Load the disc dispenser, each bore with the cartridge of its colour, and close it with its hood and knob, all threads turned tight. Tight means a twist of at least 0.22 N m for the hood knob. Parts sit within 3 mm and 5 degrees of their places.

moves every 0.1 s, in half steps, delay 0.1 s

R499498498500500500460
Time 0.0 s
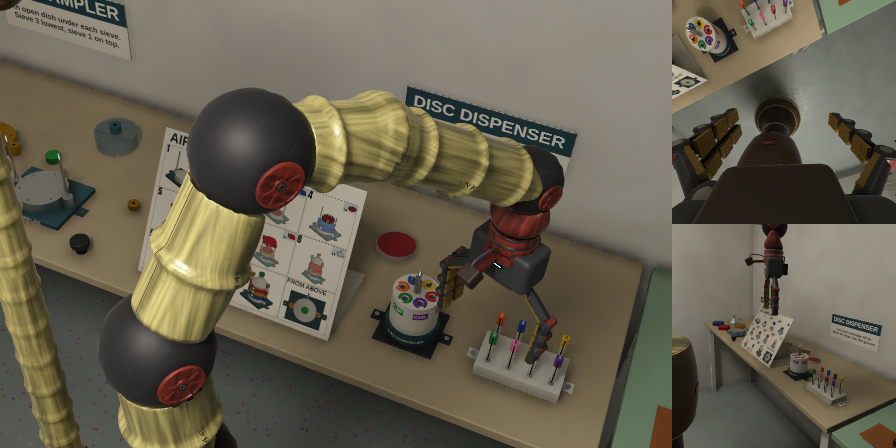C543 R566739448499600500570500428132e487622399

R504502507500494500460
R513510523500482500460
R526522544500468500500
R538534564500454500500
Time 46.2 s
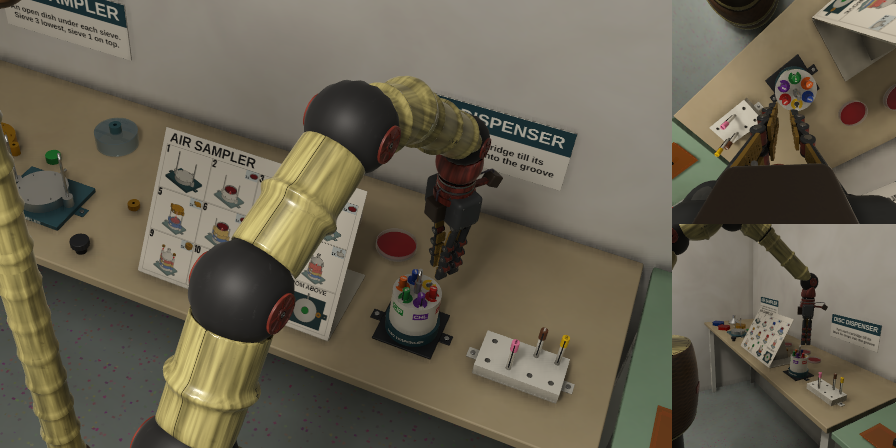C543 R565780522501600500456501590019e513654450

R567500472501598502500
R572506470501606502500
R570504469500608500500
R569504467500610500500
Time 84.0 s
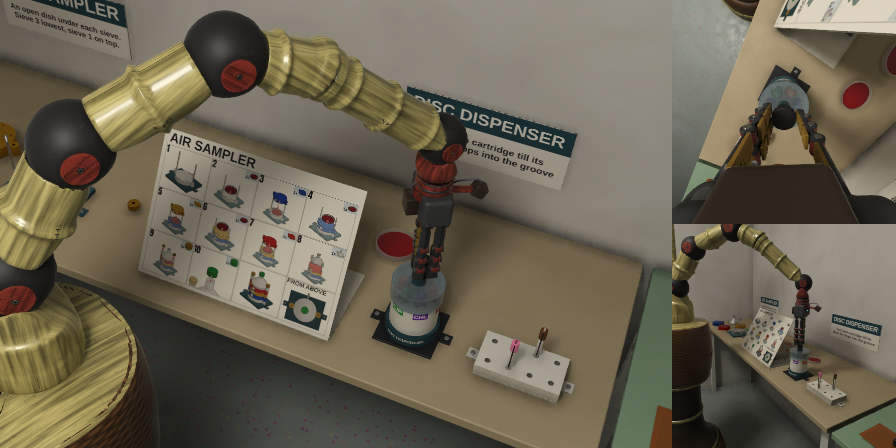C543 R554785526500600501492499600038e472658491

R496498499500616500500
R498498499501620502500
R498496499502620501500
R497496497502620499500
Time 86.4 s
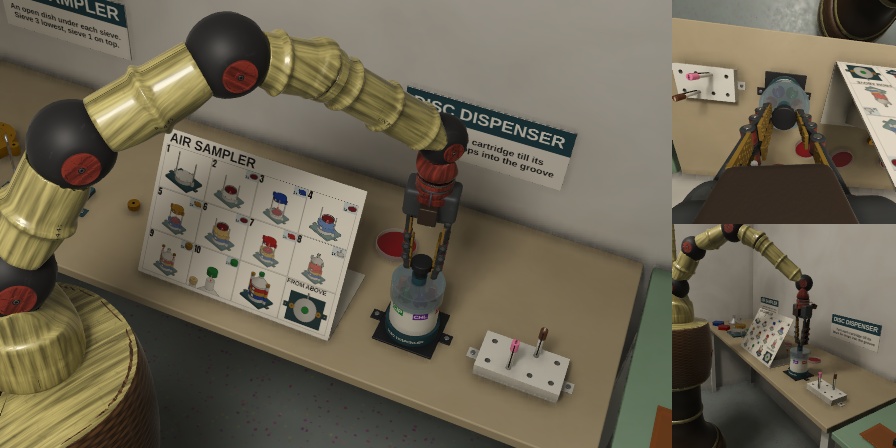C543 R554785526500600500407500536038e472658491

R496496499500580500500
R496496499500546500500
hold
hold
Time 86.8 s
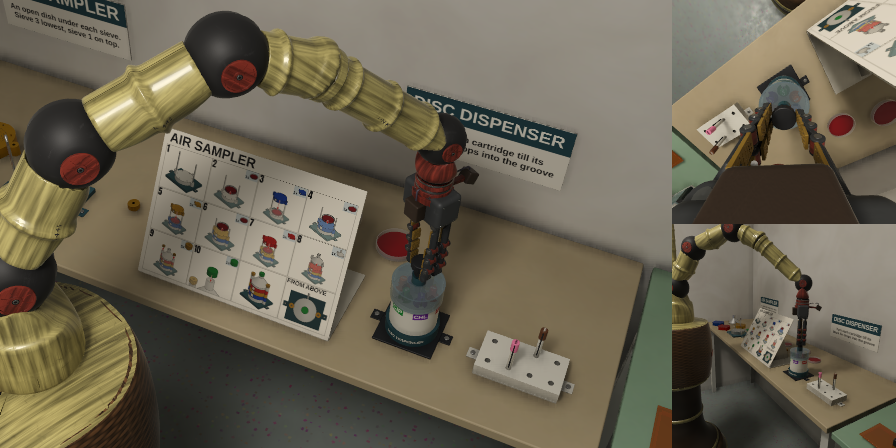C543 R554785526500600500442500581038e472658491

hold
R496496499500500500510
R496496499500500500509
hold
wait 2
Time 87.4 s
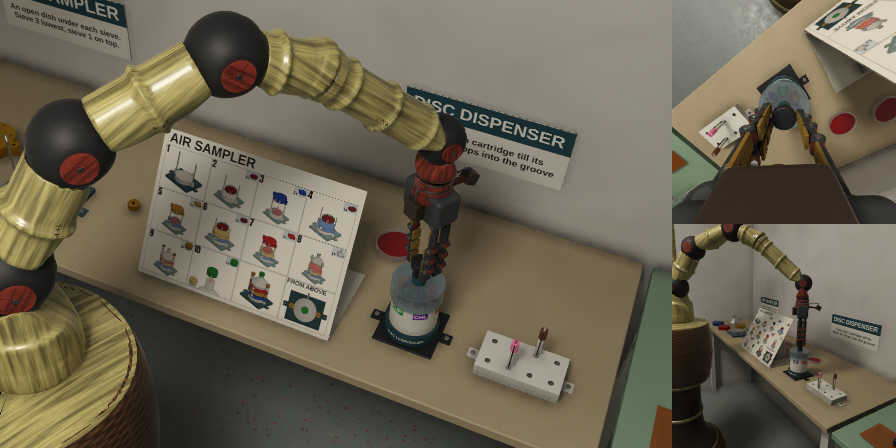C543 R554786526500600500443500582041e472658491

hold
R498498501500478500500
R498498501500440500500
R498496501498408499500
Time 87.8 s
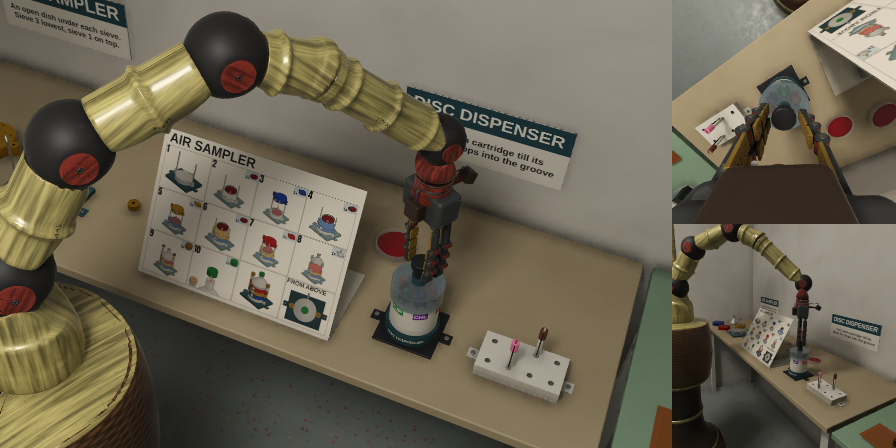C543 R554786526500600500434500575047e472658491

R496494499498390499500
R496496499500384500500
R496496499500380500500
R498496501499380498500
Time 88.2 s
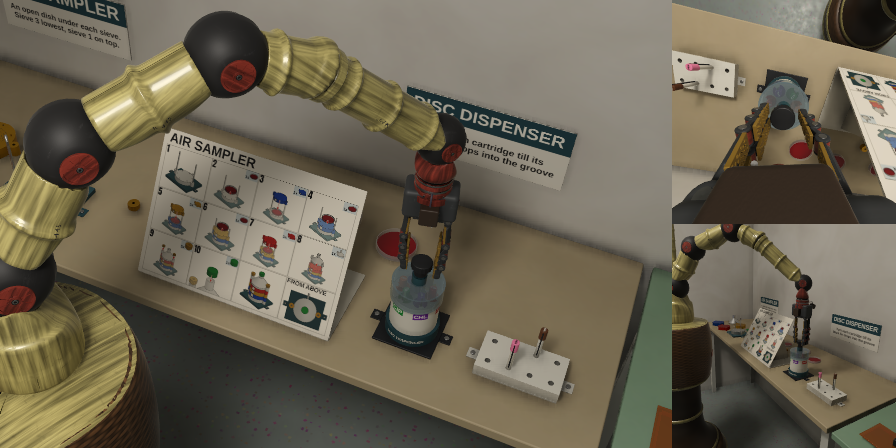C543 R553786526500600500400500495047e472658491

R498496501498380499500
R498496499498380501500
R498496499498378501500
R498496499499380498500
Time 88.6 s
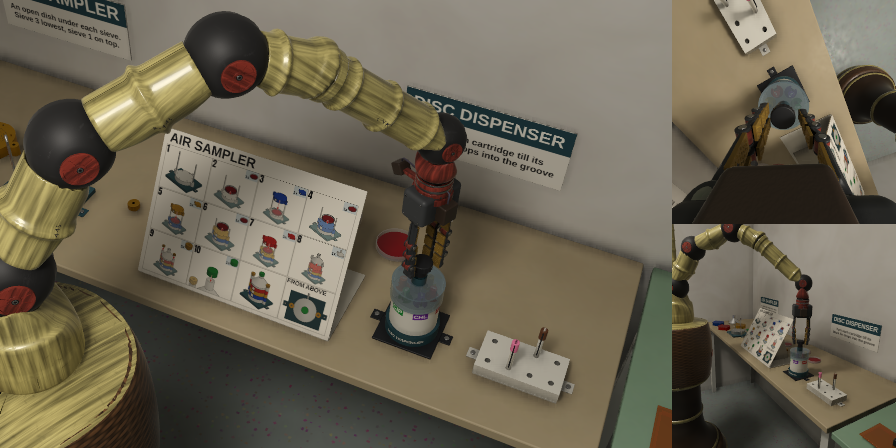C543 R554785526500600500440500420047e472658491

R496496501499380498500
R496496499498380501500
R498496501498380501500
R498498501499380498500
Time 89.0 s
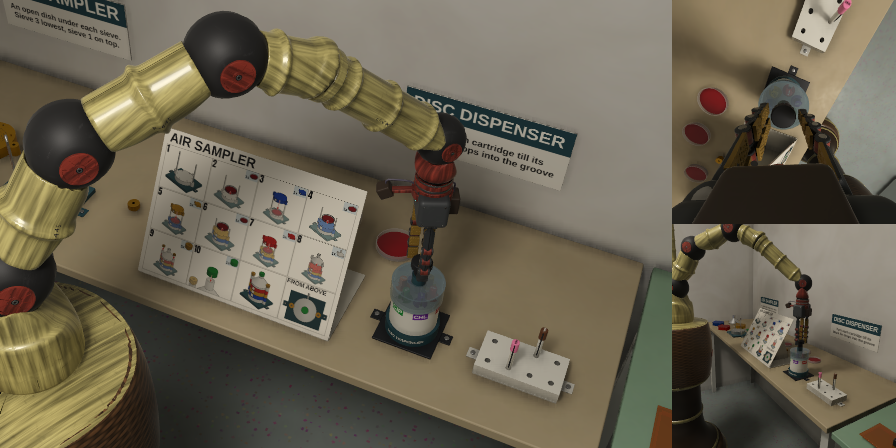C543 R553785526500600500512500401047e472658491

R498498501499378498500
R496496499498378499500
R498494499498380501500
R498496499498380501500
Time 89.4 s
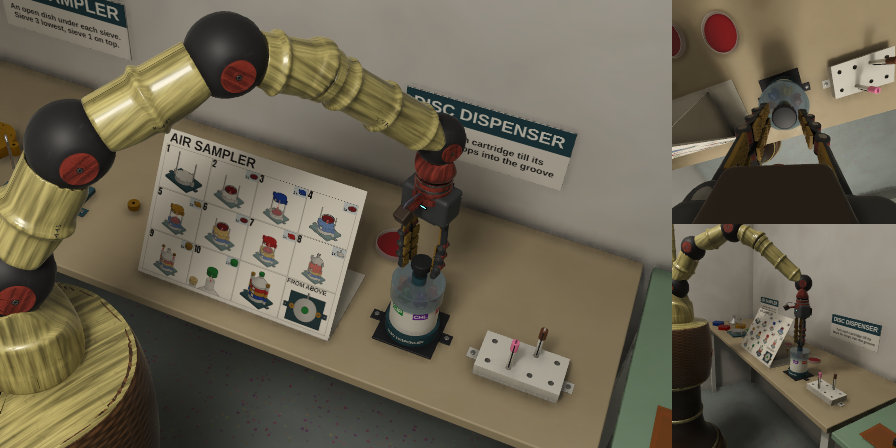C543 R554785526500600500584500446047e472658491

R498498499499380498500
R496498501499380498500
R496496501498380499500
R498494501498380501500
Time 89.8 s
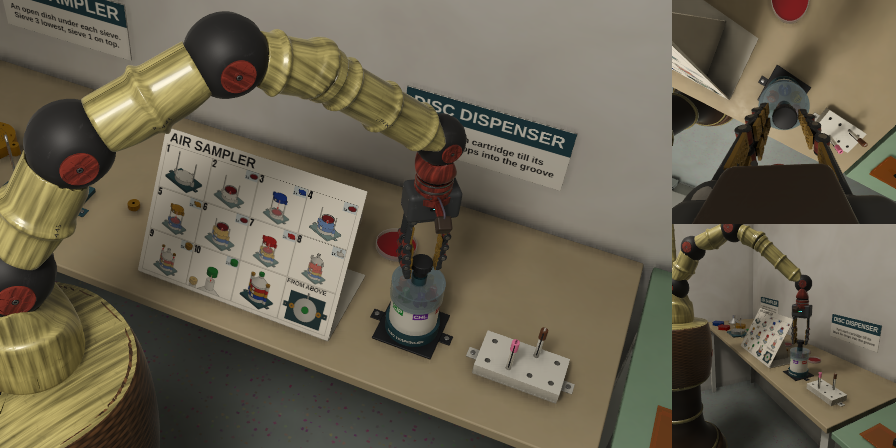C543 R554786526500600500596500529047e472658491

R498496499500380500500
R498496499500380500500
R496496499499378498500
R496496501499388498484
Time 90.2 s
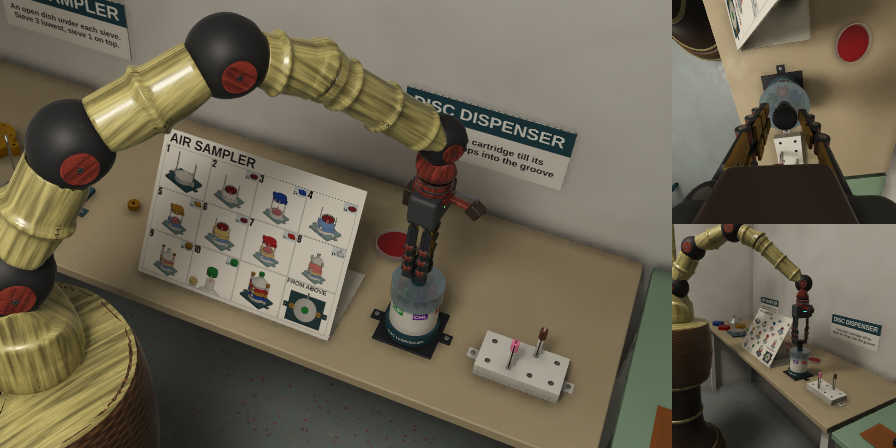C543 R554786526500600500539500592047e472658491

R496496501499408498500
R498496501498438501500
R498496499500472500500
R498498499500514500500
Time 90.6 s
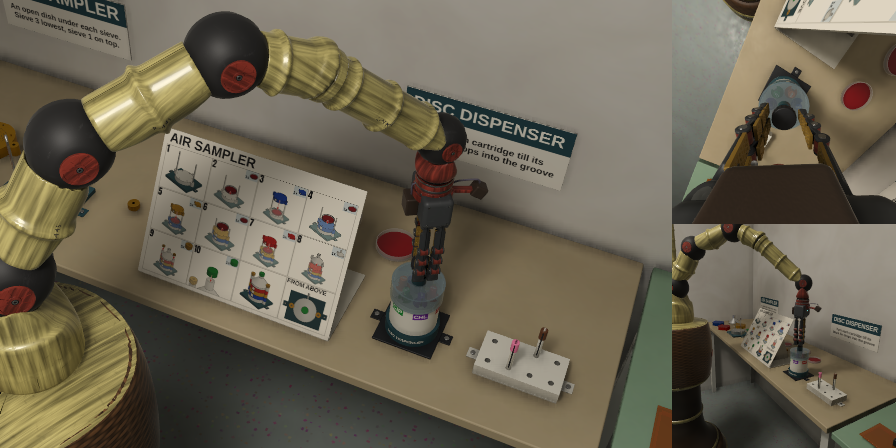C543 R554785526500600500482500598044e472658492

R498496499500558500500
R498496499500592500500
R498496499502610499500
R498496499502618499500
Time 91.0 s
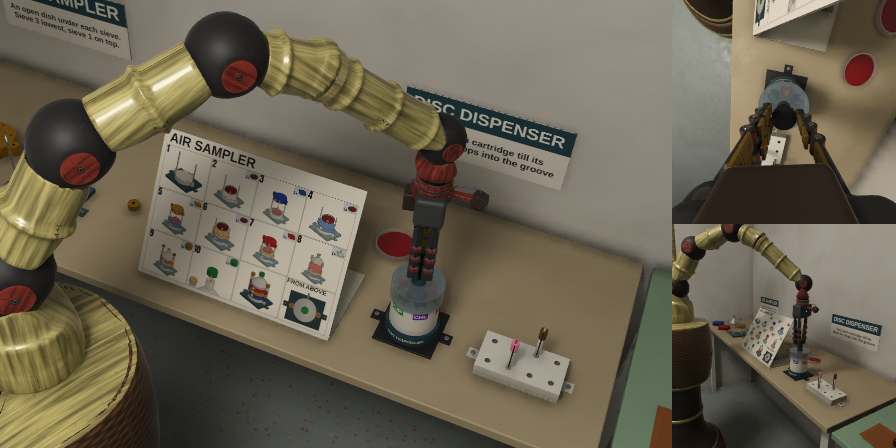C543 R554786526500600500528500596038e472658492

R497496497502620499490
R497496497502620499500
R497496497502620499500
R495496497502620499500
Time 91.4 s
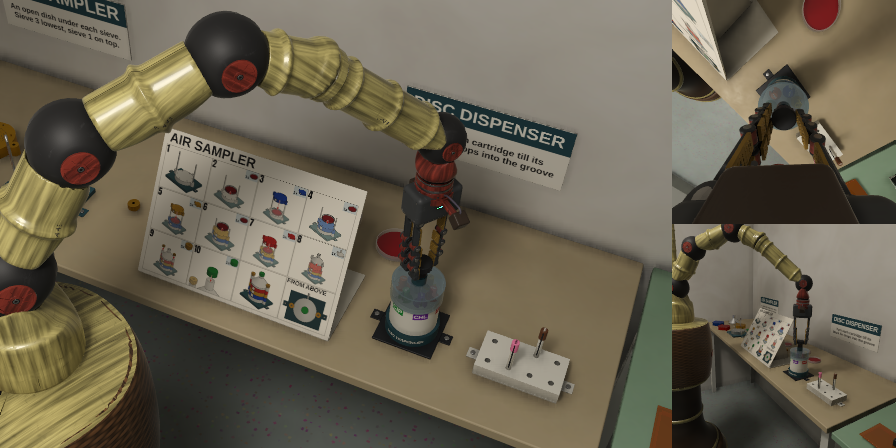C543 R554786526500600500591500541038e472658492

R495496497502620499500
R494496495502622499500
R494496495502622499500
R494496495500620500500
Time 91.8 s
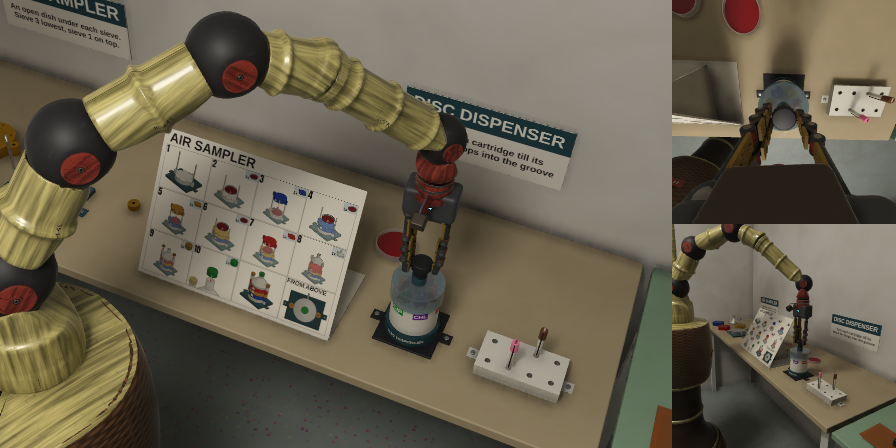C543 R554786526500600501585500447038e472658491

R493496498501620502500
R493496498501620502500
R493496498502620501500
R493496498502620501500
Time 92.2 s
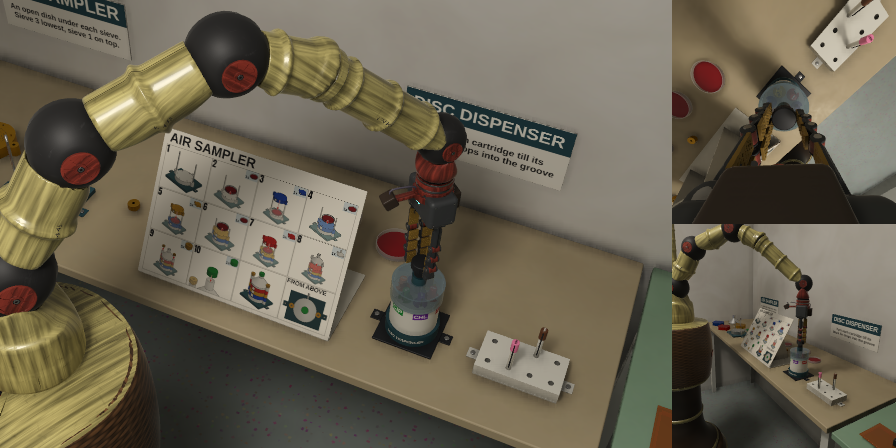C543 R554786526501600500525499403038e472658492

R493496498502620501500
R493496498504620501500
R493496498504620501500
R494496500504610501500
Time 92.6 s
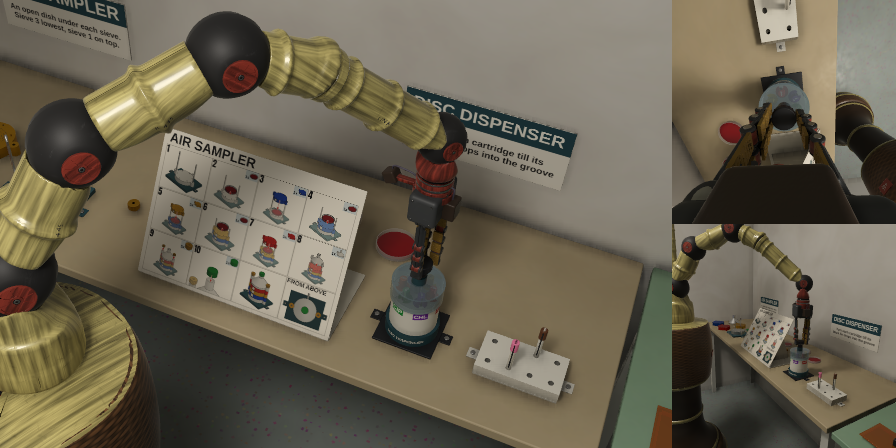C543 R554786526500600499442499419038e472658492

R494496500504592499500
R494496500502562499500
R494496500502530499500
hold
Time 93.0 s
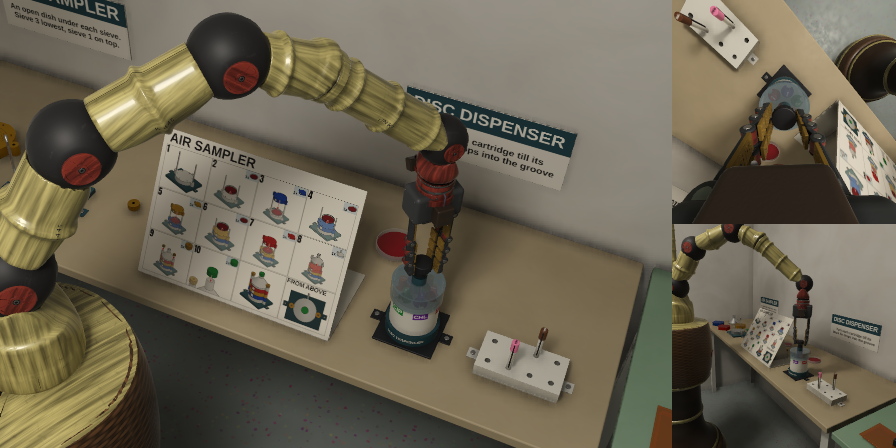C543 R554786526499600500407499464038e472658492

hold
R494496500501498498510
R494496500501498498509
hold
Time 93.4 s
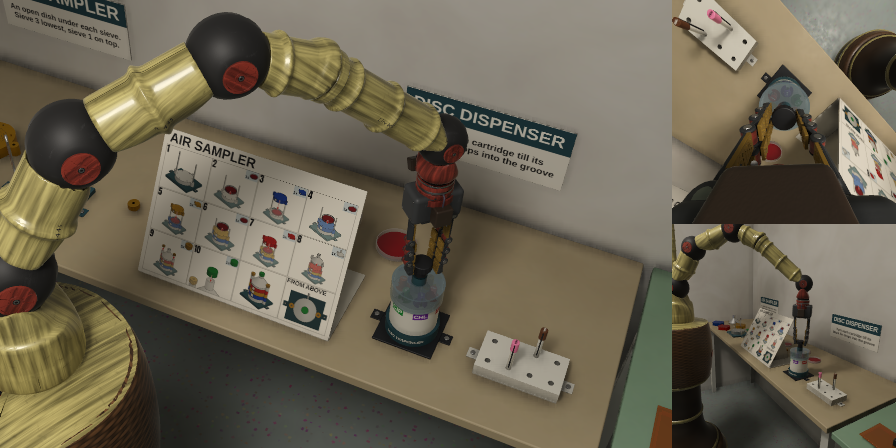C543 R554786526500600500406500465038e472658491

R494496500500500500500
hold
hold
R498496501500492500500
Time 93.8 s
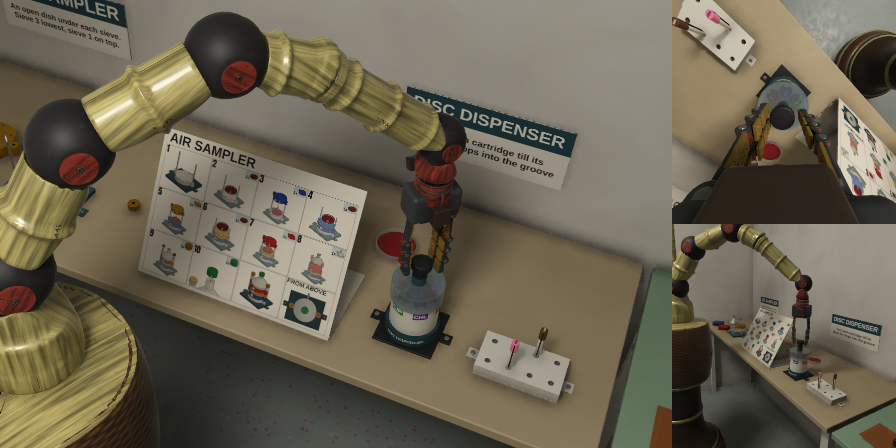C543 R553786526500600500406500465047e472658492

R500496500500460500500
R498496501499424498500
R498496501499398498500
R496496499500386500500
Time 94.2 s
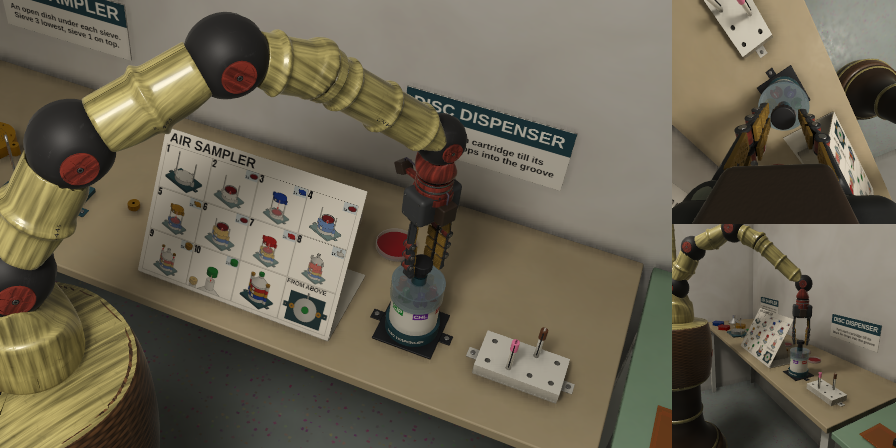C543 R554786526500600500425500433047e472658492

R498496499500380500500
R498496499498380499500
R498496501498380499500
R496496501498380501500
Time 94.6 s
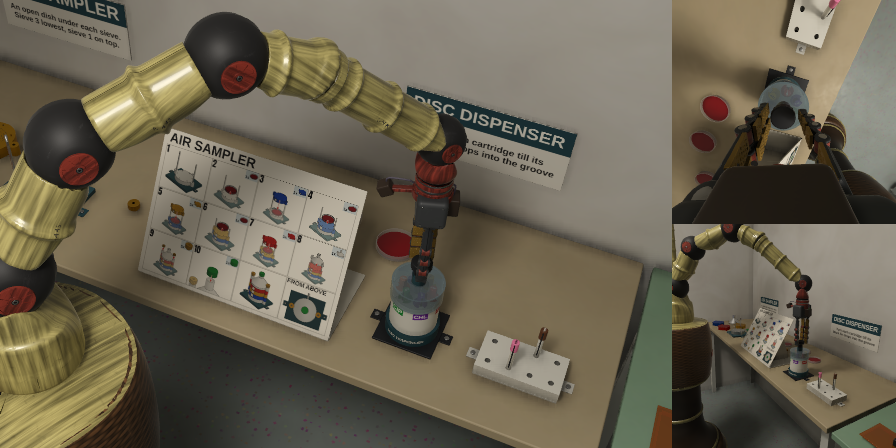C543 R554786526500600500502500400047e472658491

R496496501500380500500
R498496499499380498500
R498496499499380498500
R496496499498380499500
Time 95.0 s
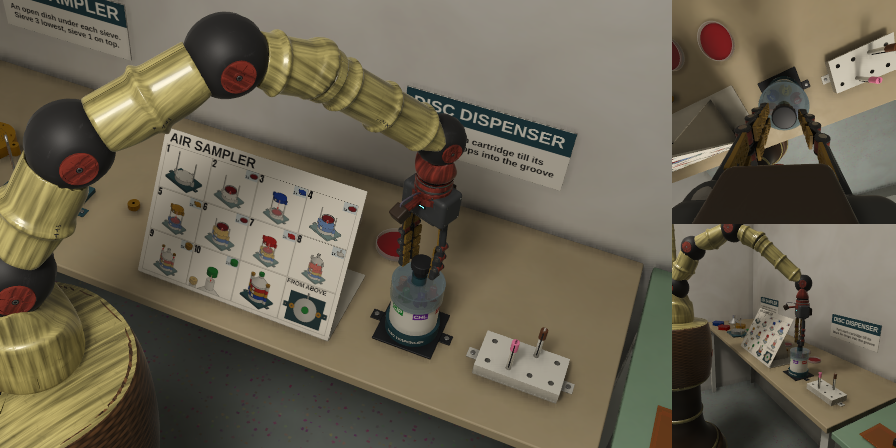C543 R554786526500600500578500437047e472658491

R498496501498380501500
R498498501498380501500
R498498501499380498500
R496496499499380498500
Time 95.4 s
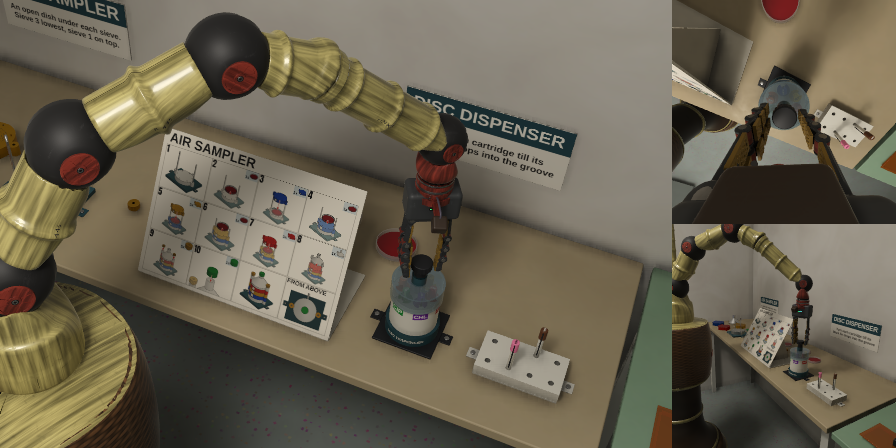C543 R554786526500600500598500519047e472659492

R496494499499380498500
R496496499498380501500
R498496501498380501500
R498496501499382498484
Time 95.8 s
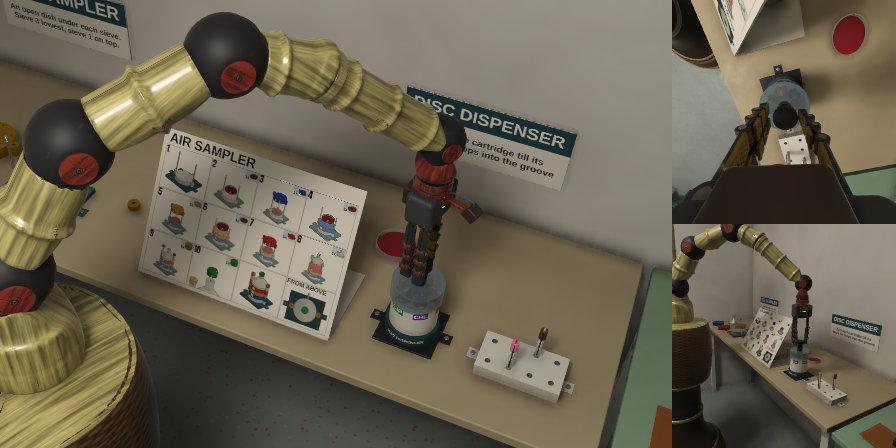C543 R553786526500600500548500587047e472658491

R498496501499398498500
R496496499500422500500
R496496499500456500500
R498496499500490500500
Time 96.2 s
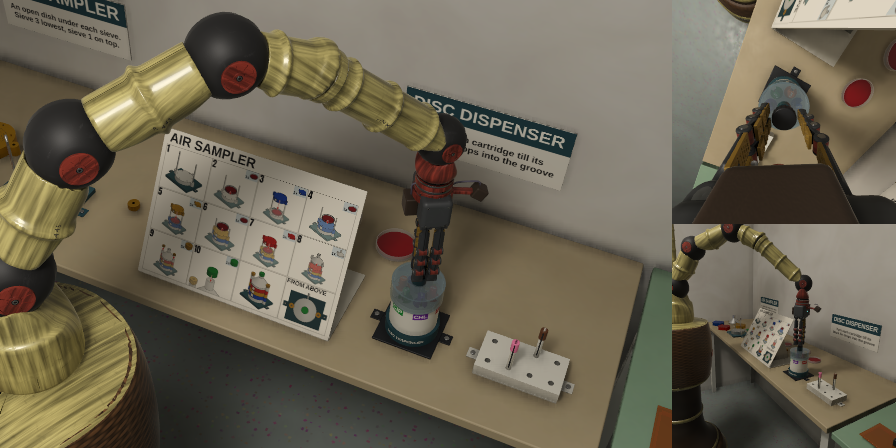C543 R554786526500600500484500599042e472658491

R498496499500536500500
R498498499500576500500
R498498499500602500500
R498498499502616499490
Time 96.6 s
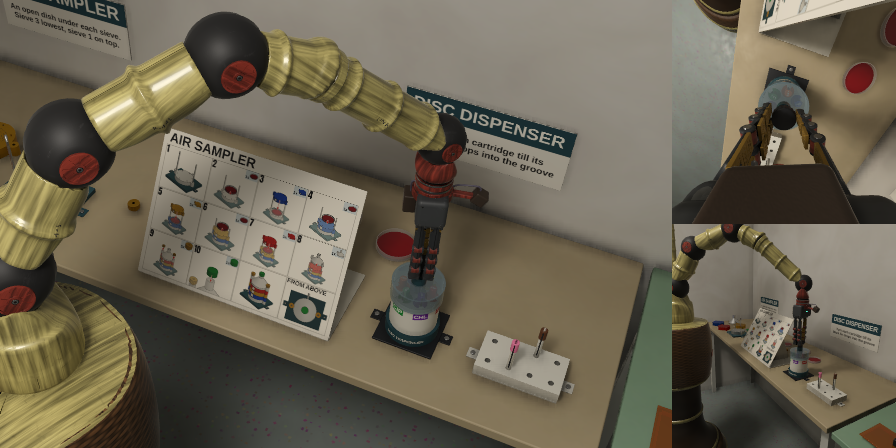C543 R554786526500600500517500598038e472658492

R497498497502620499500
R497496497502620499500
R497496497502620499500
R497496497502620499500
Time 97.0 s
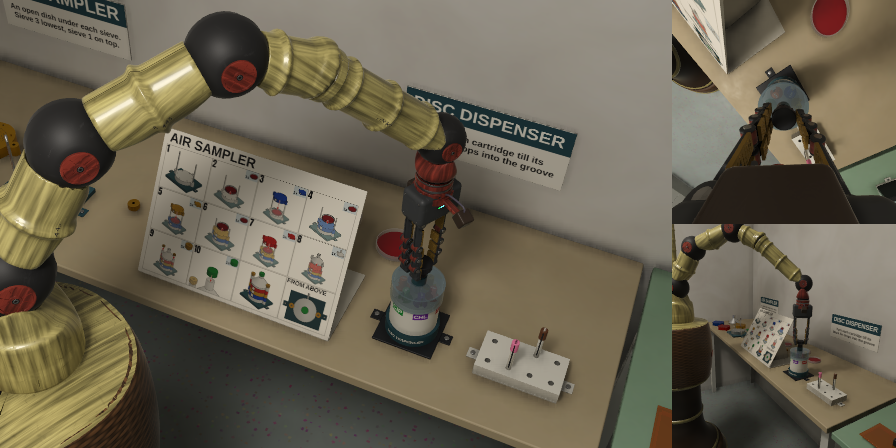C543 R554786526500600500591500541038e472658492

R494496495502622499500
R494496495502622499500
R494496495502620499500
R494496495500620500500
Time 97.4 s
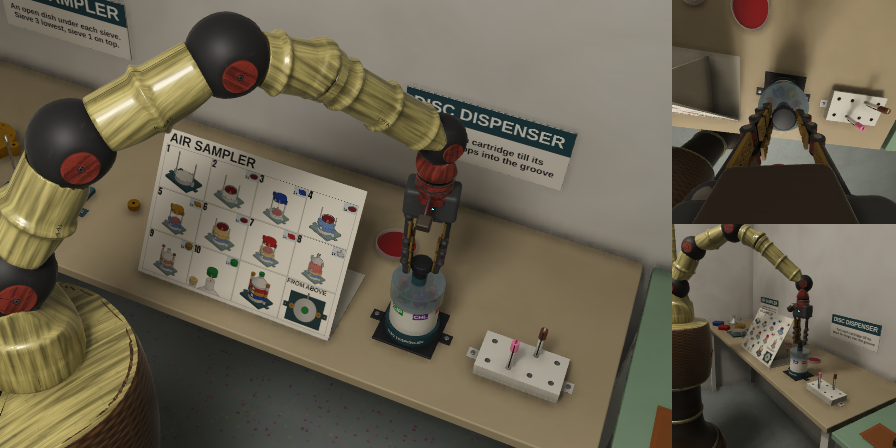C543 R554786526500600500594500467038e472658491

R493496496501620502500
R493496496501620502500
R493496496501622502500
R493496498502622501500
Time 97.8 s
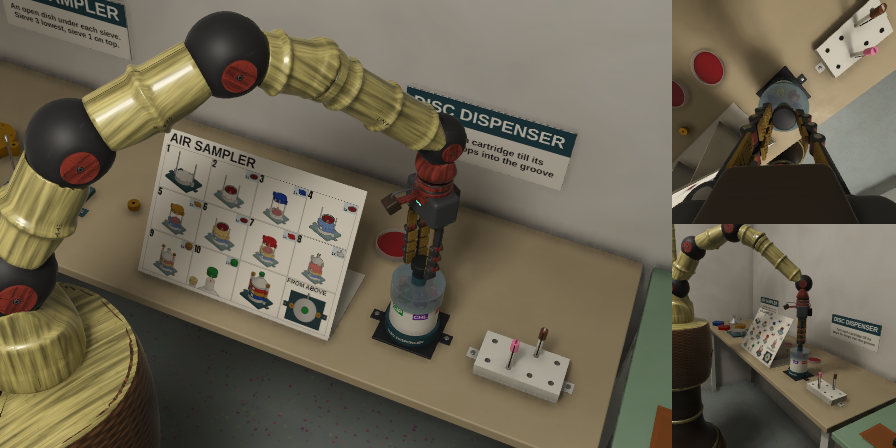C543 R554786526501600500535500406038e472658491

R493498498502620501500
R493496498502620501500
R493496498504620501500
R493496498504618501500
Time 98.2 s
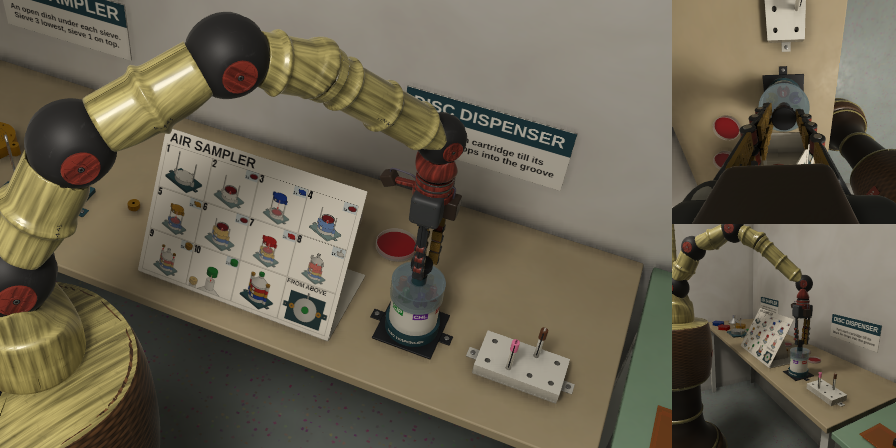C543 R554786526500600499451499413038e472658492

R494496500504602501500
R494496500502578499500
R494496500502544499500
hold
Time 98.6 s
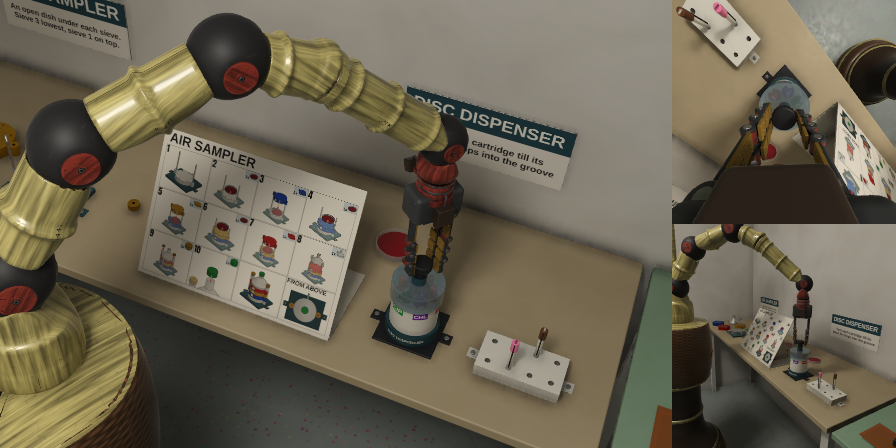C543 R554786526500600500408499461038e472659492

R494496500502504499500
hold
hold
R494496500499498498510
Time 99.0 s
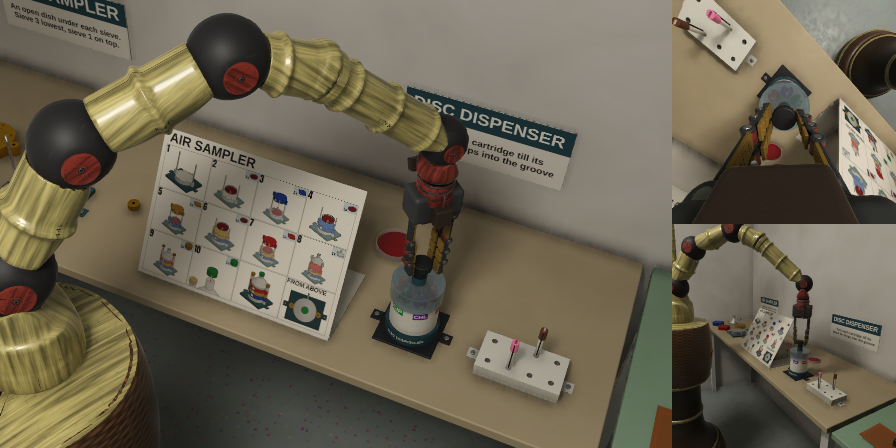C543 R554786526499600500406499465038e472659491

R494496502499498498509
hold
hold
hold
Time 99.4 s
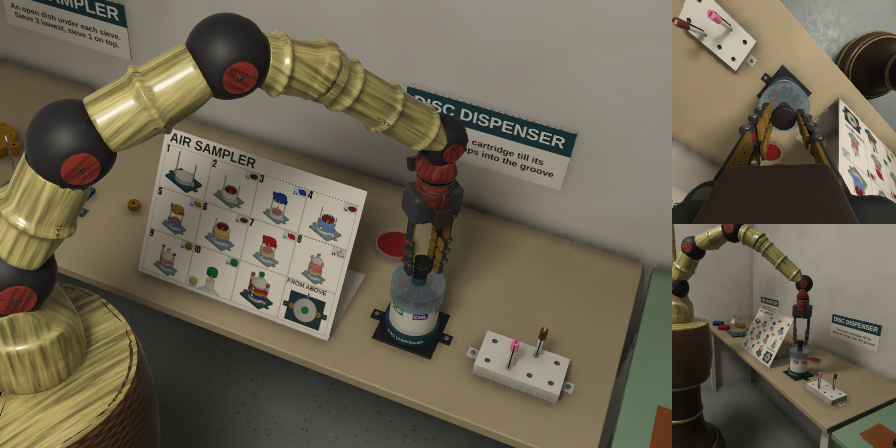C543 R554786526500600499406500465042e472659492

hold
R498498499502494499500
R498498499500462500500
R498496499500424500500
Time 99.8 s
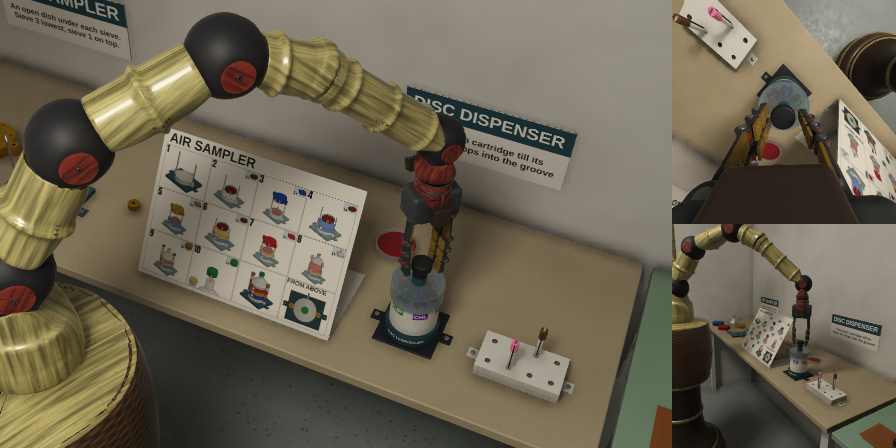C543 R554786526500600500408500460047e472658492

R498494501500398500500
R498496501499386498500
R498496499498380499500
R496496499498380499500
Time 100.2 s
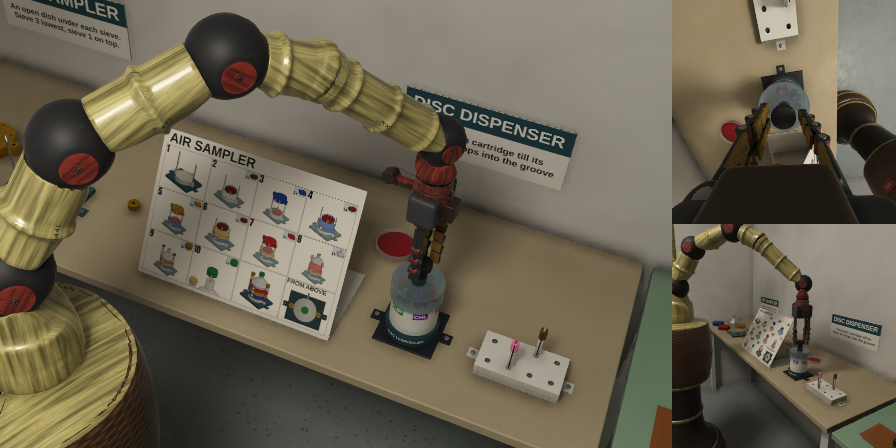C543 R554786526500600501460501409047e472658491

R496496501498380501500
R496496501498380501500
R498496499500380500500
R498496499499380498500
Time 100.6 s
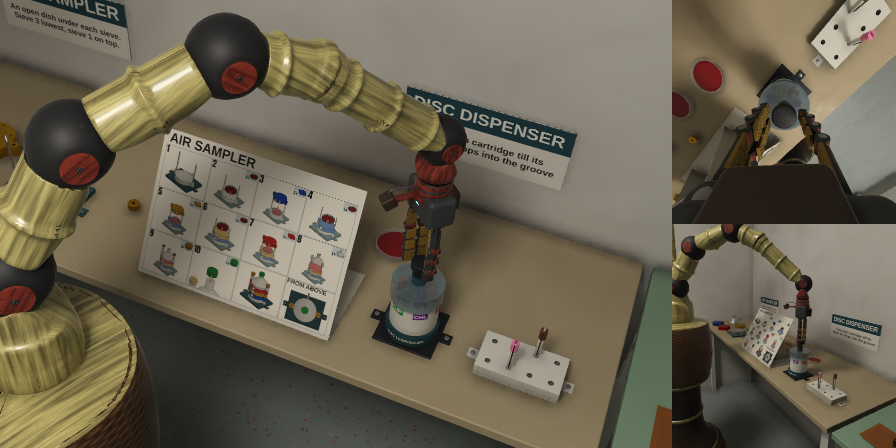C543 R554786526500600500544500410047e472659492

R498496499499380498500
R496496501498380499500
R498496501498380499500
R498496501498380501500
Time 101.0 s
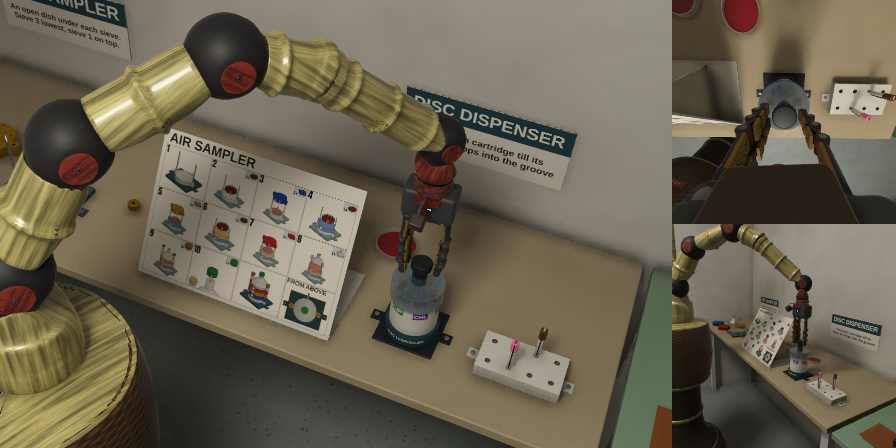C543 R554786526500600500597500476047e472658491

R498496499500380500500
R498496499500380500500
R496496499499380498500
R496496501499380498500
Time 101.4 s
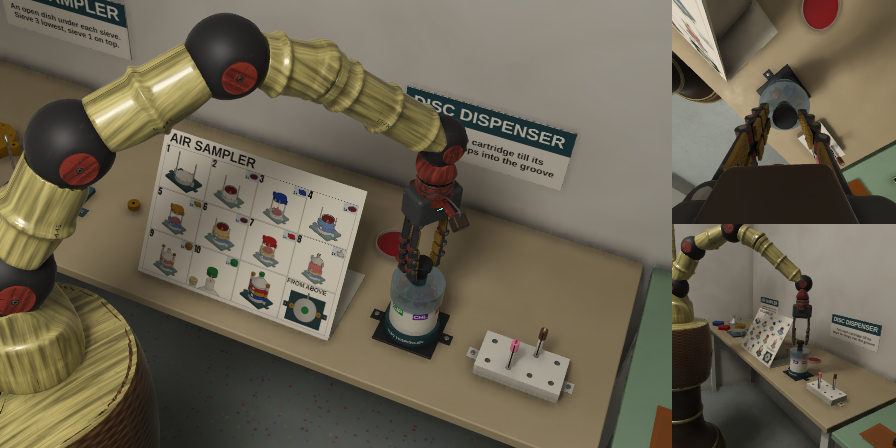C543 R554786526500600500581500559047e472659491

R496496501498380499500
R498496501498382499484
R498496501500398500500
R498496499500422500500
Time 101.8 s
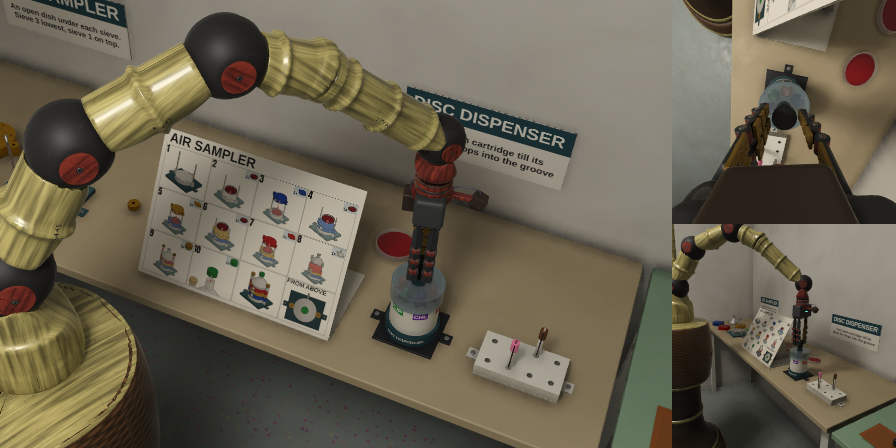C543 R554786526500600500509500600047e472658492

R498496499500456500500
R496496499500490500500
R496496499500536500500
R496498499500576500500
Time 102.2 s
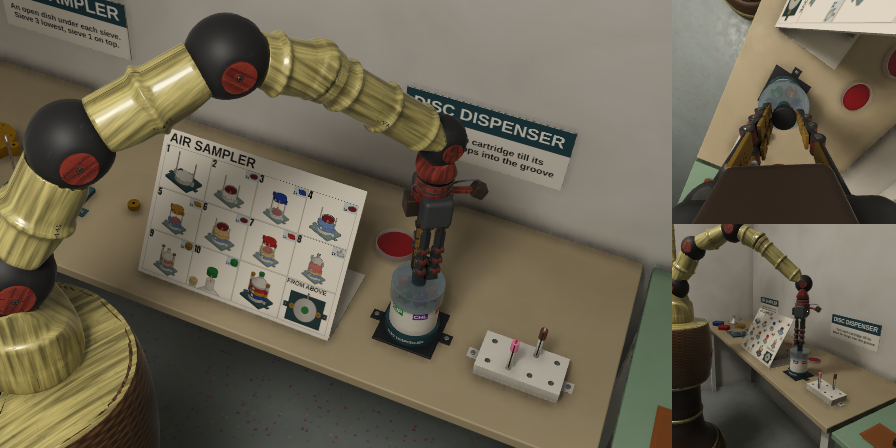C543 R554786526500600500485500599038e472659491

R496498499500602500500
R496498499500616500500
R497498497502620499490
R495498497502620499500
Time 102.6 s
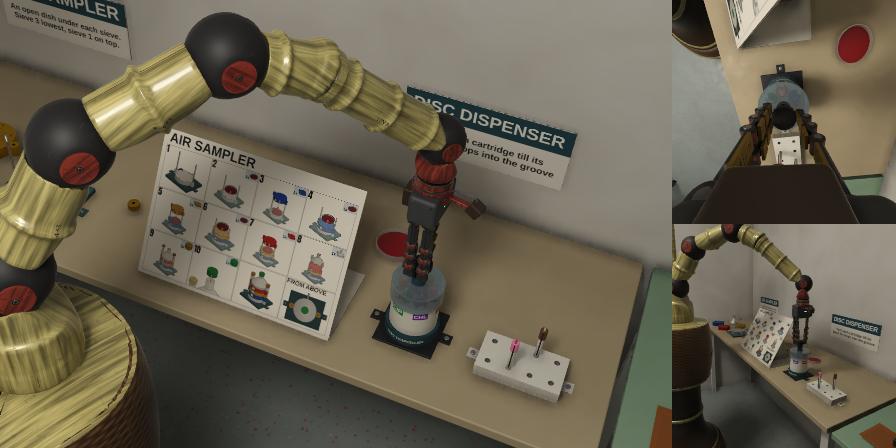C543 R554786526500600500557500582038e472659492

R495496497502622499500
R495496497502622501500
R495496497502622501500
R495496497502620499500
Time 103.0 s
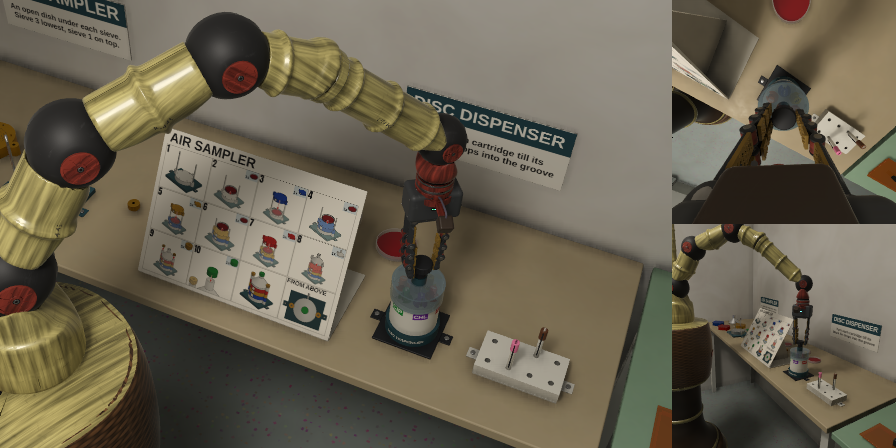C543 R554786526500600500600500510038e472658492

R495496497500620500500
R495496497500622500500
R493496498501622502500
R493496498502620501500
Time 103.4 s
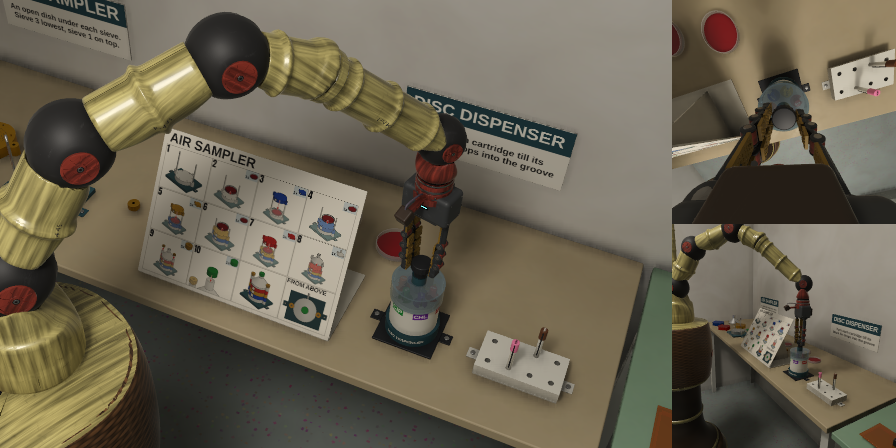C543 R554786526500600500571500430038e472658492

R493498498502620501500
R493498498502622501500
R493498498502622501500
R493496498502620501500
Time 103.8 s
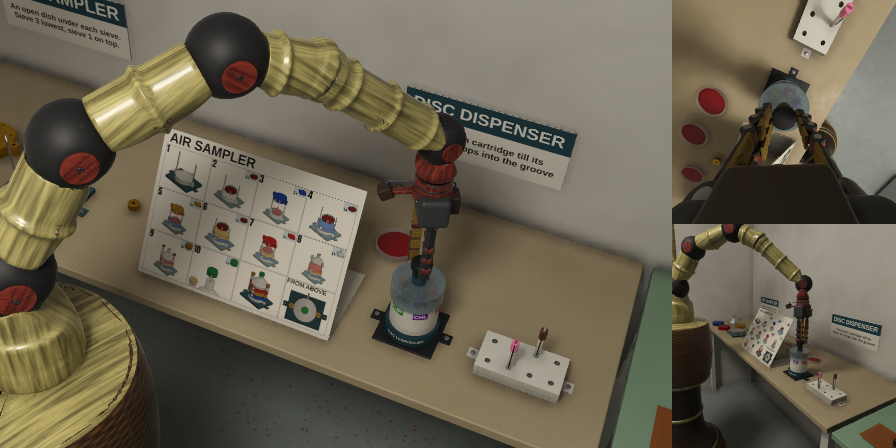C543 R554786526501600499492499400038e472658492

R493496498504620501500
R494496500504618501500
R494496500504604499500
R496496499502582499500
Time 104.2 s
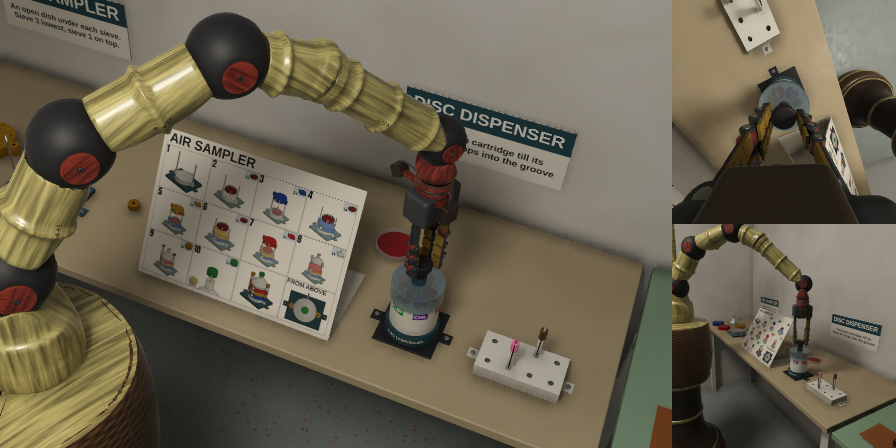C543 R554786526500600500417501445039e472658491

R497496497500550500500
hold
Re515506508
hold
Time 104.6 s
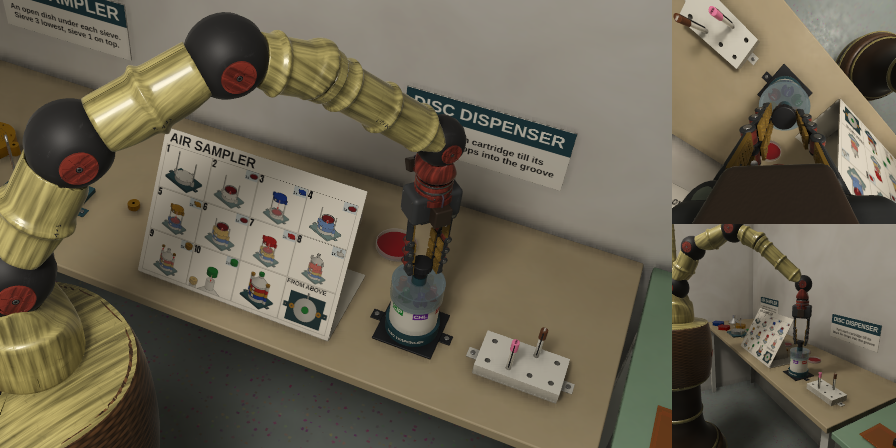C543 R554786526500600500407501463038e472658491

hold
R496496499500504500512
hold
hold
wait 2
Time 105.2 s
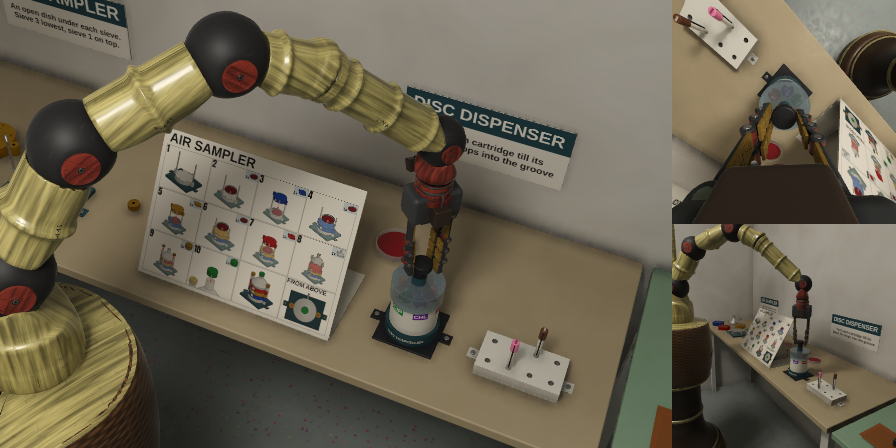C543 R554786526500600501407501463038e472658491

hold
hold
hold
R498492499500500500530
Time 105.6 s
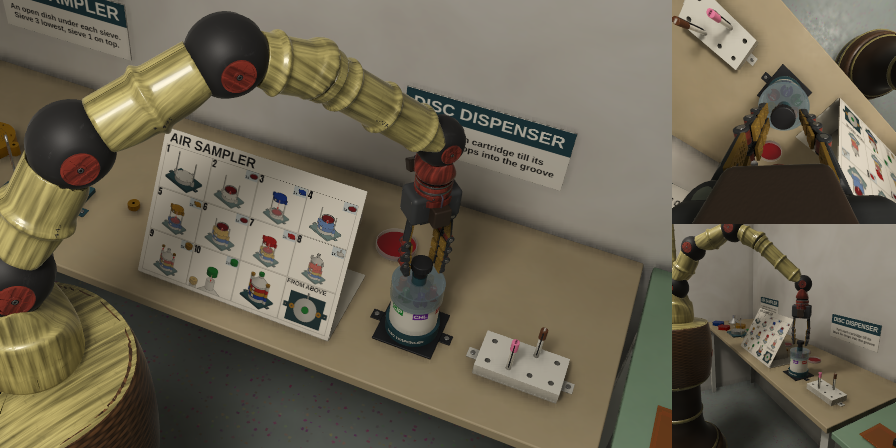C543 R554786526500600500407500464050e472658491

R496472499
R496446499
R489422497
R479414492
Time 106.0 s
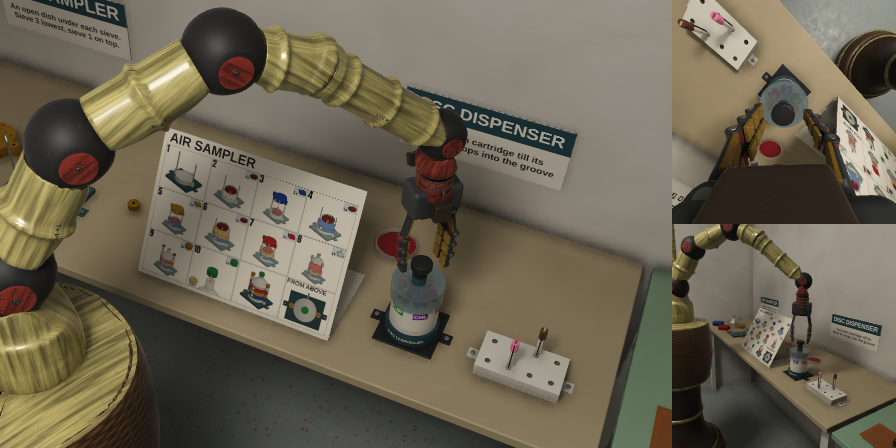C543 R554781526500600500407500465068e470656491

R462416484
R449422478
R450436479
R460454485
